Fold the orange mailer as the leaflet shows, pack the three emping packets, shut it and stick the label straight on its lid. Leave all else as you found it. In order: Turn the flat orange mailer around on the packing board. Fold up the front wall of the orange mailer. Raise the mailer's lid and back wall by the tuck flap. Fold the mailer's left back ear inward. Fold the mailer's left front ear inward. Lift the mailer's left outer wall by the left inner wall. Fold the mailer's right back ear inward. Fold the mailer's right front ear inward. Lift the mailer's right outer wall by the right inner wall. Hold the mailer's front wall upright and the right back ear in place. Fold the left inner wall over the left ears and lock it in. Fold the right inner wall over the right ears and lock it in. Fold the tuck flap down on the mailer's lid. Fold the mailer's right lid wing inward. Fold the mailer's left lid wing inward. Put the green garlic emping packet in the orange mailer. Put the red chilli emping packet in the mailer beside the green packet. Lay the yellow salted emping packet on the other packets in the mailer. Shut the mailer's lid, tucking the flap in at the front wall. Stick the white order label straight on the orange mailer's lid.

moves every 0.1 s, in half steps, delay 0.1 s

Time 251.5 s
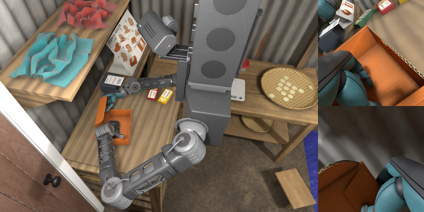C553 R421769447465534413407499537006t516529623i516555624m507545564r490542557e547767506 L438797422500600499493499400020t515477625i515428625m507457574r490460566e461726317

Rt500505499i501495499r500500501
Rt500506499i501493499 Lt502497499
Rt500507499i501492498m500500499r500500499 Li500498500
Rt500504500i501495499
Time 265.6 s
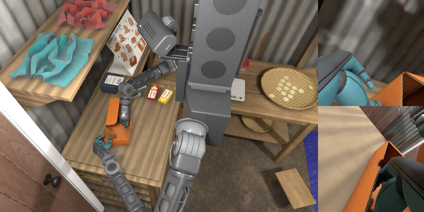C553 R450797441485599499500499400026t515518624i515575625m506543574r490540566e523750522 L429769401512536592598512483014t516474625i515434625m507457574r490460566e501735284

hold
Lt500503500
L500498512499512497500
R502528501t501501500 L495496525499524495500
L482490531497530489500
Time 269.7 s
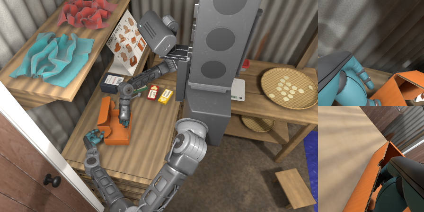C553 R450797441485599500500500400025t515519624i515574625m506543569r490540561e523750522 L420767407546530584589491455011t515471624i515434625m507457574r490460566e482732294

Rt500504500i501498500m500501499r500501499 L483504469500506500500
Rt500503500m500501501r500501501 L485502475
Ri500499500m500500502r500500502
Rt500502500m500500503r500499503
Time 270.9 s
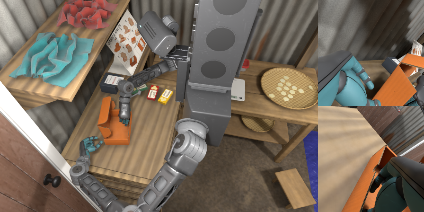C553 R451791442486599500500500400020t515523624i516571625m506544570r490541562e522748523 L420769395560544567574502432012t515472624i515434625m507457574r490460566e480732296

R523408567t500496500 L522512459487548537500
R521426589 L523510462486550538500
R516454575 L523510462486550536500e481478505
R509482536 L523510462486548536500
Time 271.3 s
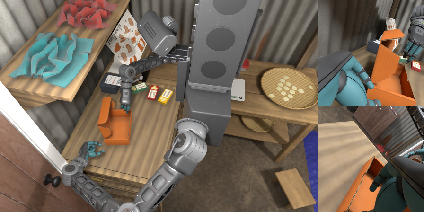C553 R455772454485599500500500400026t515519624i515575625m506544574r490541566e527739533 L425772386563567539543511411012t515472624i515434625m507457574r490460566e477729297

R501498505 L521510461487546534500
L522510467489540531500
L515506479492528521500
L506502490
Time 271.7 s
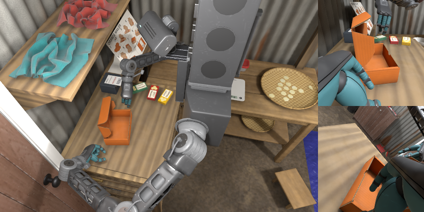C553 R456769459486599500500500400026t515518624i515575625m506544574r490541566e529736536 L430775376552585511506508401012t515472624i515434625m507457574r490460566e475725296

L501502498499504502500
hold
hold
hold
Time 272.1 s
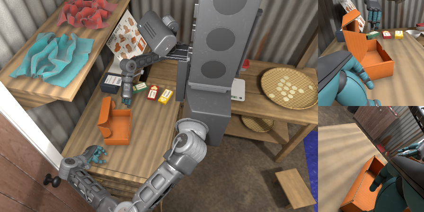C553 R456769459486599500500500400026t515518624i515575625m506544574r490541566e529736536 L430775375550586508503507400012t515472624i515434625m507457574r490460566e475725296

hold
R497500501 L501500503
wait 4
Rt500496501i500506501m500500505r500499501
Rt500486502i502516502m499504523r500498515
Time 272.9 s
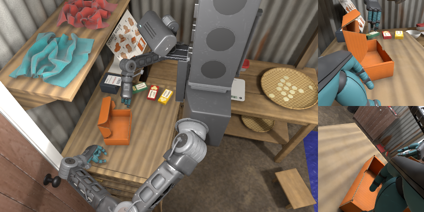C553 R455769459486599500500500400026t515518624i515575625m506544574r490541566e529736536 L430775376550586508503507400012t515472624i515434625m507457574r490460566e475725296

Rt500477500i504521501m498526543r498512541
Rt500476498i505519499m497551543r497543552
Rt500483497i504515497m499556524r497566536
Rm500530506r499552512
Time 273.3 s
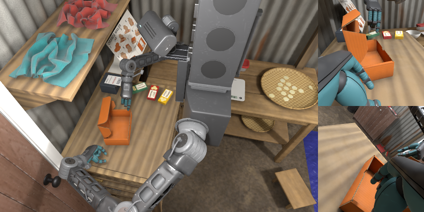C553 R455769459486599500500500400072t515496625i519597626m504569619r488553610e529736536 L430775376550586508503507400012t515472624i515434625m507457574r490460566e475725296

Rm501516499r501524499
Rr501508498
Rm500505500
hold
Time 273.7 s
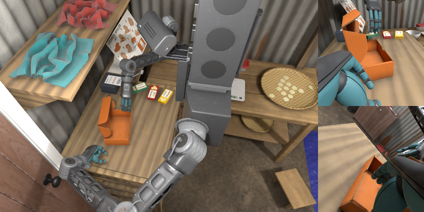C553 R455769459486599500500500400096t515488623i521606624m504606625r488606622e529736536 L430775376550586508503507400012t515472624i515434625m507457574r490460566e475725296

hold
Lt500501501i500498501
Lt500509502i500490502m499502508r500501503
Lt500522502i501478502m498489531r500502521
Lt500529500i502473500m497461546r498478547
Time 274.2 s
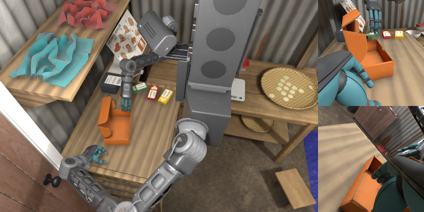C553 R455769459486599500500500400096t515488623i521606624m504606625r488607622e529736536 L430775376550586508503507400020t515478626i515427627m506458580r490461569e475725296

Lt501527498i504477499m498446539r497442549
Li505483497m500455517r498441530
Lt500510498i504490498m501477503r500462507
Lm500487499r500485499
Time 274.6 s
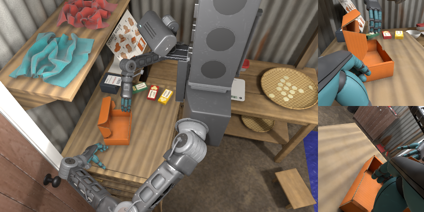C553 R455769459486599500500500400096t515488623i521606624m504606625r488607622e529736536 L430775376550586508503507400095t516509624i521396625m504402626r487403623e475725296

Lr500491498
hold
Lt500501500m500498500
hold
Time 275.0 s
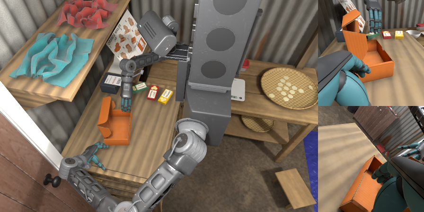C553 R455769459486599500500500400096t515488623i521606624m504606625r488607622e529736536 L430775376550586508503507400096t515512623i521395625m504394625r487394621e475725296

L498500499r500499500
L498500496 B500499500
L498500496 B500498500
L499502495 B499497500
L498502492 B499496500
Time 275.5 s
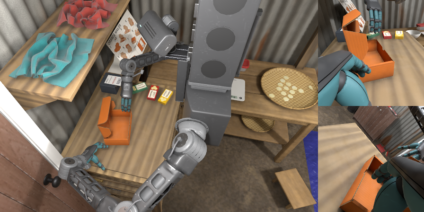C553 R455769460486599500500500400096t515488623i521606624m504606625r488607622e529736536 L430775376550586508503507400096t515512623i521395625m504393625r487393621e475725297

L498500487 B500494500
L495498488 B500493500
L497500486 B500492500
L496502484 B500492500
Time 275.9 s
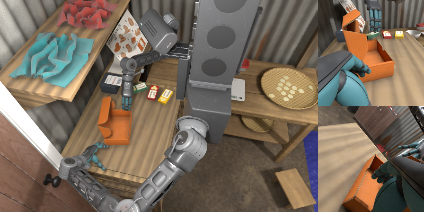C553 R456769462486599500500500400096t515488623i521606624m504606625r488607622e530736538 L430775376550586508503508400096t515512623i521395625m504393625r487393621e476725298

L494500483 B499491500
L496500479 B499490500
L495500476 B500489500
L493498477 B500488500
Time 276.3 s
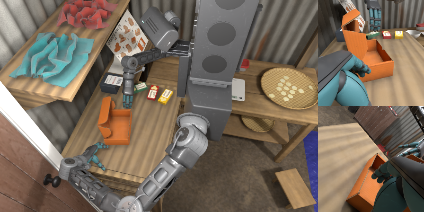C553 R457769467486599500500500400096t515488623i521606624m504606625r488607622e531736543 L430775375550586508503508400096t515512623i521395625m504393625r487393621e478724302

L494500475 B499487500
L495500474 B499486500
L493500473 B500486500
L491500472 B500486499
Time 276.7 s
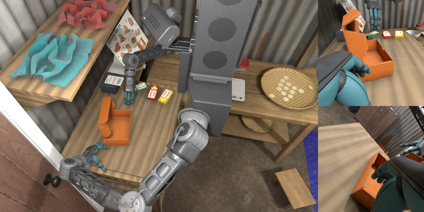C553 R458769472486599500500500400096t515488623i521606624m504606625r488607622e532736549 L430775375550586508503508400096t515512623i521395625m504393625r487393621e480723306

L492500470 B499485499
L493502468 B499484500
L493500468e502488492 B500483500
L492500467 B500483500
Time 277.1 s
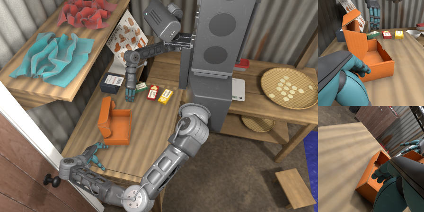C553 R460769479486599500500500400096t515488623i521606624m504606625r488607622e534736555 L430775375550586508503508400096t515512623i521395625m504393625r487393621e482722311

L492500467 B499483500
L493502465 B499483500
L491500464 B499483500
L490500466 B499482500
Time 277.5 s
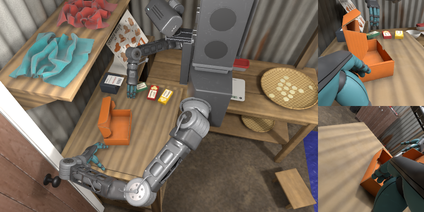C553 R462769486486599500500500400096t515488623i521606624m504606625r488607622e536736562 L429775375550586508503508400096t515512623i521395625m504393625r487393621e484721317

L493500465 B500482500
L492500467 B500482500
L491500464 B499483500
L493500465 B499483500
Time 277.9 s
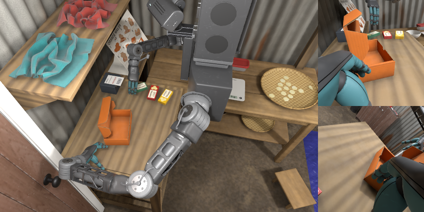C553 R463769493486599500500500400096t515488623i521606624m504606625r488607622e537736570 L430775375550586508503508400096t515512623i521395625m504393625r487393621e486720324

L492500467 B499483500
L492500467 B499483500
L492500467 B500483499
L491498469 B500484499
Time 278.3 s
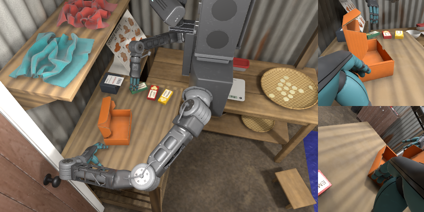C553 R465769500486599500500500400096t515488623i521606624m504606625r488607622e539736577 L429775375550586508503508400096t515512623i521395625m504393625r487393621e488720331

L492500470 B499484500
L495502469 B499485500
L491500472 B499485500
L493500473 B499486500
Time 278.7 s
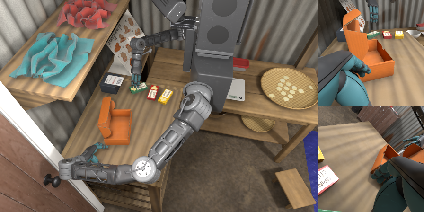C553 R466769506486599500499500400096t515488623i521606624m504606625r488607622e540736582 L429775375550586508503508400096t515512623i521395625m504393625r487393621e488720337

L495500474 B500487500
L494500475 B500487500
L493500477 B499488500
L496502479 B499489500
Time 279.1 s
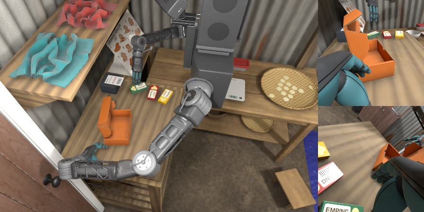C553 R468769512486599500499500400096t515488623i521606624m504606625r488607622e542736589 L430775375550586508503508400096t515512623i521395625m504393625r487393621e489720345

L493500480 B500490500
L495498481 B500491500
L496500484 B500492500
L498500485 B500493500
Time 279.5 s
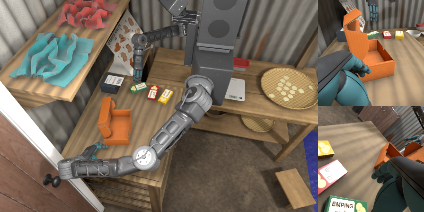C553 R469769516486599500499500400096t515488623i521606624m504606625r488607622e543736592 L429775375550586508503508400096t515512623i521395625m504393625r487393621e488720348

L497500489 B500494500
L499500490 B500495500
L498500492 B500495500
L497500493
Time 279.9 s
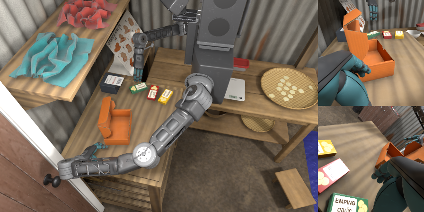C553 R469769518486599500499500400096t515488623i521606624m504606625r488607622e543736595 L429775375550586508503508400096t515512623i521395625m504393625r487393621e488719352

B499498500
hold
hold
hold
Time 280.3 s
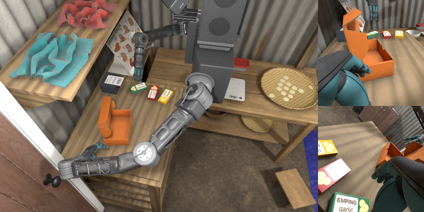C553 R469769519486599500499500400096t515488623i521606624m504606625r488607622e544736595 L429775375550586508503508400096t515512623i521395625m504393625r487393621e488719353

hold
hold
hold
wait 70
R498512496501490503500t500504501i500497501m500498500r500498500 Lt500496501i500502501m500503500r500503500
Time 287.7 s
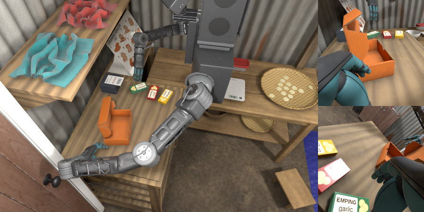C553 R469769519486599500499500400096t515488623i521606624m504606625r488607622e544736595 L429775375550586508503508400096t515512623i521395625m504393625r487393621e488719353

R495524492501480505500t500510502i500490502m500488500r500488500 Lt500486502i500512501m500512500r500513500
R494532490503472507500t500509501 Lt500486501m500512500
R494534490505470508500t500507500m500495500r500496500 Lt500489500i500510499m500512500r500512500
R492536490505468508500t500504500r500499500 Li500509499m500512500r500513500
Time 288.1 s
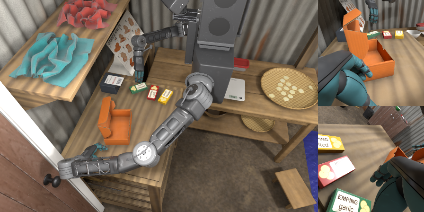C553 R468775517482598499518502402083t515498624i521596626m504596625r488596622e541739592 L429775375550586508503507400076t515498626i521408626m504407625r487407621e488719353

R493536489505468508500t500514501i500492501m500496500 Li500511500m500512500r500512500
R493532491503472507500t500500501i500499500m500498500 Lt500497498i500506500m500505500r500505500
R495528492503476507500t500497500i500501499 Lt500491500i500505500m500505500r500503500
R496518495502486504500 Lt500495500m500502500r500502500
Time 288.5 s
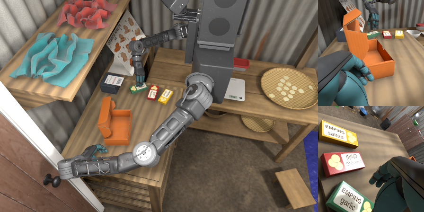C553 R467782515477597497538506408077t515502625i521594626m504594625r488596622e537741589 L429775375550586508503507400060t515492624i521418625m504417625r487417621e488719353

Lt500496500m500503500
Lt500498500i500502500m500501500
Lt500493500i500504500m500502500
R500504500 Lt500498500i500501500m500501500
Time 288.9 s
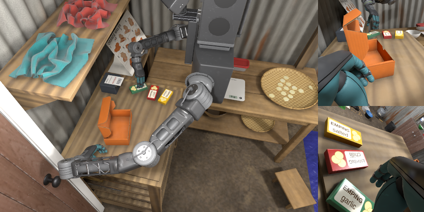C553 R466783515477597497539507408080t515499625i521595625m504594625r488596622e537741588 L429775375550586508503508400051t515487624i521422625m504420625r487419621e488719353

R499532497500506500500 Li500498500m500499500
R498558496500510500500 Lm500499500
R499560497
R498542499
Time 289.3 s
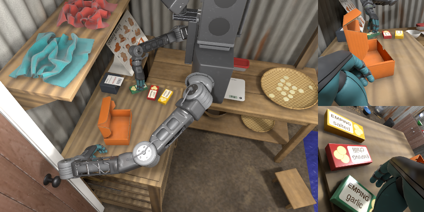C553 R466792514477597498535507407080t515499625i521595625m504594625r488596622e538744587 L429775375550586508503507400052t515487624i521420625m504419625r487419621e488719353

R500528500
R500518500
R500510500
hold
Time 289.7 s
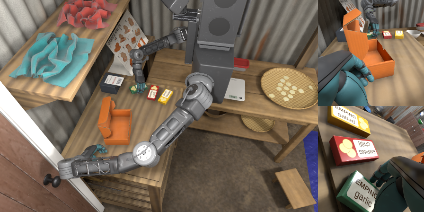C553 R466797514476597498535507407080t515499625i521595625m504594625r488596622e539745586 L429775375550586508503508400052t515487624i521420625m504419625r487419621e488719353

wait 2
Rt500503500i500494500m500495500r500495500
hold
Rt500503500i500494500m500495500r500495500
Rt500503500i500494500m500495500r500495500
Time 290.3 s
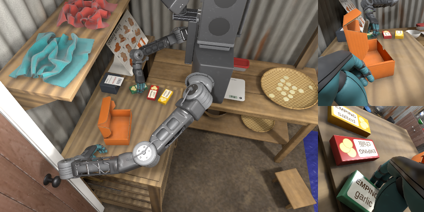C553 R466797514476597498535507407072t515502625i521589625m504590625r488591622e539745586 L429775375550586508503508400052t515487624i521420625m504419625r487419621e488719353

Ri500494500m500495500r500495500
Rt500503500i500494500m500495500r500495500
Rt500503500i500495500m500495500r500495500
Ri500495500m500495500r500495500
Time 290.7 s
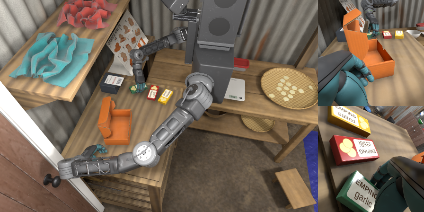C553 R466797514476597498535507407063t515505625i521582625m504584625r488585622e539745586 L429775375550586508503508400052t515487624i521420625m504419625r487419621e488719353

Rt500503500i500495500m500495500r499495500
Rt500503500i500495500m500495500r499495500
Rt500503500i500495500m500495500r500495500
Rt500499500i500501500m500495500r500495500
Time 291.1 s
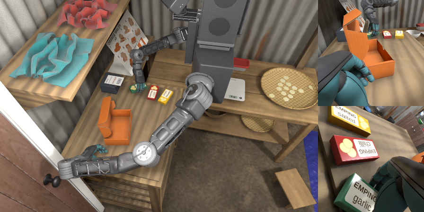C553 R466797514476597498535507407055t515508625i521577625m504578626r487579622e539745586 L429775375550586508503508400052t515487624i521420625m504419625r487419621e488719353

Rt500503500i500499500m500499500r500494500
Rt500510499i500496499r500496500
Rt501517499i500492499m500498499r500499500
Rr501498499
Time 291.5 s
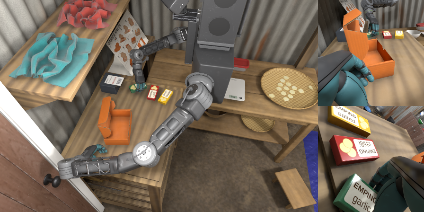C553 R466797514476597498535507407053t516508625i521576625m504577626r487576622e539745586 L429775375550586508503508400052t515487624i521420625m504419625r487419621e488719353

Rt500516499i500491499m500494499
Ri500490499
Rt499516499r500498500
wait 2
R500484500
R499466495
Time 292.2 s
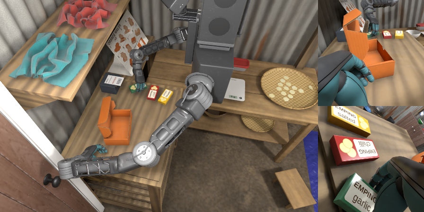C553 R466797514477597498535507407051t515509625i521575625m504576626r487576622e539745586 L429775375550586508503508400052t515487624i521420625m504419625r487419621e488719353

R494462464500504500500
R488466426497510501500
R487466401497512501500
R485464396497512501500
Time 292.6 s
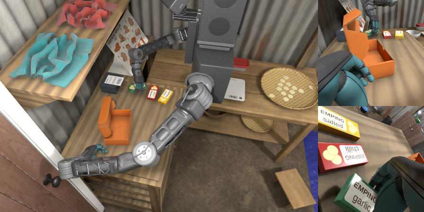C553 R465789504476597498531506405051t515509625i521575625m504576626r487576622e533747581 L429775375550586508503507400052t515487624i521420625m504419625r487419621e488719353

R482462394497512501500
R482462394497514501500
R482464394497514501500
R486470391498512499500
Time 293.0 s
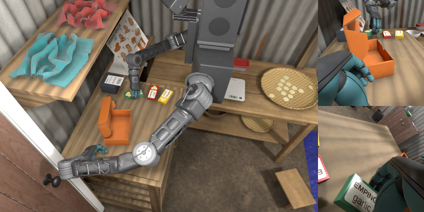C553 R461781481476597499522505403051t515509625i521575625m504576626r487576622e521750567 L429775375550586508503507400052t515487624i521420625m504419625r487419621e488719353

R484478390499512497500
R479486390500512496500
R462496396501516494500
R444502406502518497500
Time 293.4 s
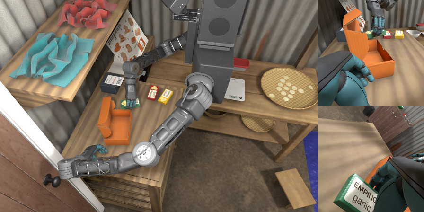C553 R458777461478598501514504401051t515509625i521575625m504576626r487576622e513750554 L429775375550586508503507400052t515487624i521420625m504419625r487419621e488719353

R429498428503522502500
R426498449503522507500
R448520474500514507500
R479548492
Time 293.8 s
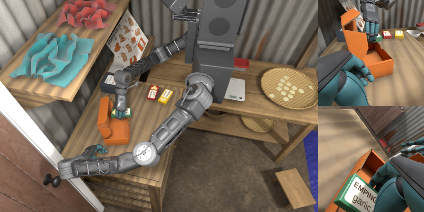C553 R443777444479597507498507400051t515509625i521575625m504576626r487576622e503745534 L429775375550586508503507400052t515487624i521420625m504419625r487419621e488719353

R498566503
R498564503
R497554501r500498500
R496538500
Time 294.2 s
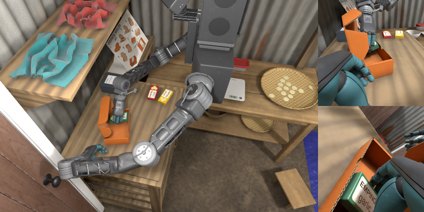C553 R442789444478597507497507400051t514510625i521575626m504576626r488574622e506748534 L429775375550586508503508400052t515487624i521420625m504419625r487419621e488719353

R493526500
R492520502r500498500
R495514501
R496510502
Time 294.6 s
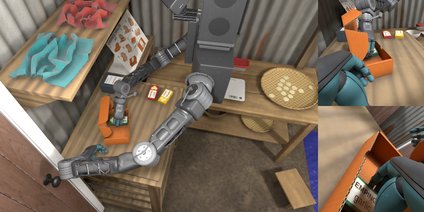C553 R440795443477597506498506400051t514509625i521575626m504576626r487573621e507749532 L429775375550586508503507400052t515487624i521420625m504419625r487419621e488719353

R498510503
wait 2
Rt500508499i500496499m500498499r500500501
Rt500501500i500501500m500500501r500500501
Rt500498500i500502500m500502500r500502500
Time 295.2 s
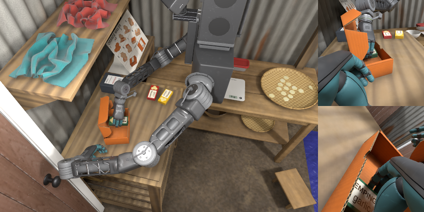C553 R440795443476597506498505400052t515507624i521575625m504575626r488572621e507749532 L429775375550586508503508400052t515487624i521420625m504419625r487419621e488719353

Rt500497500i500504500m500504500r500505500
Rt500495500i500512500m500511499r500514501
Rt500495500i500510500r500516501
Rm500506500r500510500
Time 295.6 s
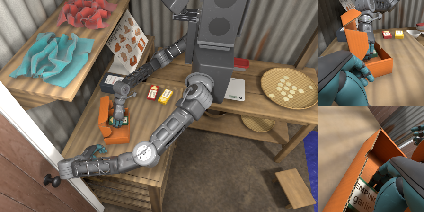C553 R440796444477597507497506400066t515503625i521584626m504585625r487584622e507749532 L429775375550586508503508400052t515487624i521420625m504419625r487419621e488719353

Rr500503500
Rt500503500r500499500
hold
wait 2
Rt500510500i499494500m500496499
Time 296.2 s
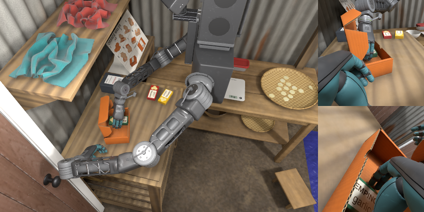C553 R440796444478597507497507400067t515505625i521586626m504587626r487587621e507749532 L429775375550586508503508400052t515487624i521420625m504419625r487419621e488719353

Rt501521499i499488499m500493499
Rt501526497i499485499m500492499
Rt500494500i500505500m500503501
Rt500491500i501506500m500505501
